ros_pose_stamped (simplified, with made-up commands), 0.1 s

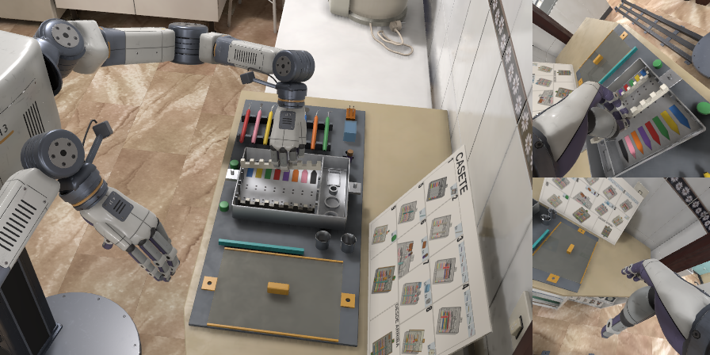R 450 -150 268, 0 0 -100, 100 0 0, 96, tips 15 -12 123, 21 106 124, 4 106 125, -13 107 122, -28 104 102. L 545 321 88, 4 10 -99, -16 98 10, 3, tips 15 -39 124, 22 -58 125, 4 -56 123, -9 -33 68, -19 -35 61. Base. Camera 840 -688 1078, -22 67 -71, 94 33 2
right_pose: {position: {x: 0.4502, y: -0.1499, z: 0.2682}, orientation: {x: -0.707, y: -0.707, z: 0.000, w: 0.000}}
right_gripper: {position: 0.0960}
right_thumb: {thumb_x: 0.0149, thumb_y: -0.0121, thumb_z: 0.1231}
right_index: {index_x: 0.0211, index_y: 0.1057, index_z: 0.1242}
right_middle: {middle_x: 0.0040, middle_y: 0.1063, middle_z: 0.1253}
right_ring: {ring_x: -0.0125, ring_y: 0.1067, ring_z: 0.1216}
right_little: {little_x: -0.0281, little_y: 0.1044, little_z: 0.1022}
left_pose: {position: {x: 0.5448, y: 0.3210, z: 0.0875}, orientation: {x: -0.077, y: 0.995, z: 0.051, w: 0.026}}
left_gripper: {position: 0.0031}
left_thumb: {thumb_x: 0.0152, thumb_y: -0.0390, thumb_z: 0.1244}
left_index: {index_x: 0.0216, index_y: -0.0581, index_z: 0.1246}
left_middle: {middle_x: 0.0040, middle_y: -0.0562, middle_z: 0.1231}
left_ring: {ring_x: -0.0093, ring_y: -0.0329, ring_z: 0.0679}
left_little: {little_x: -0.0195, little_y: -0.0346, little_z: 0.0606}
base: {forward: 0.0000, left: 0.0000, turn_left: 0.000}

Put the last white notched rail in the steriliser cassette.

right_pose: {position: {x: 0.4501, y: -0.1496, z: 0.2683}, orientation: {x: -0.707, y: -0.707, z: 0.000, w: 0.000}}
left_pose: {position: {x: 0.5449, y: 0.3198, z: 0.0876}, orientation: {x: -0.069, y: 0.995, z: 0.059, w: 0.031}}
left_gripper: {position: 0.0000}
left_thumb: {thumb_x: 0.0158, thumb_y: -0.0519, thumb_z: 0.1198}
left_index: {index_x: 0.0209, index_y: -0.0518, index_z: 0.1225}
left_middle: {middle_x: 0.0044, middle_y: -0.0500, middle_z: 0.1201}
left_ring: {ring_x: -0.0097, ring_y: -0.0326, ring_z: 0.0670}
left_little: {little_x: -0.0186, little_y: -0.0348, little_z: 0.0609}
